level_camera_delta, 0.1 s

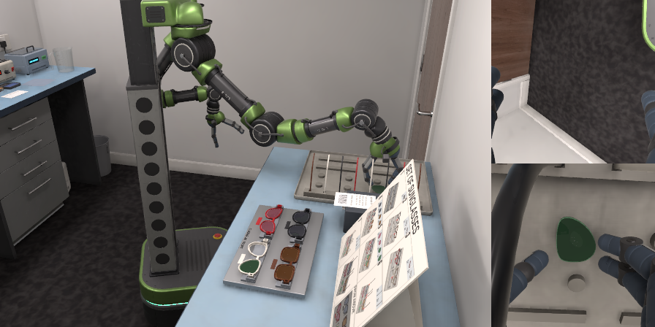R 424 705 1287, 1 100 1, -99 1 13, 46, tips 0 -32 146, 12 31 146, -12 31 147. L -96 863 2029, 53 84 -9, -84 53 8, 126, tips 0 75 145, 12 -74 147, -12 -74 147. Base. Camera 1652, -1 44 90, 100 2 0

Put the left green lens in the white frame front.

R499504500500499500501t500500500i500500500m500500500 L500500500500500500500 B500500500
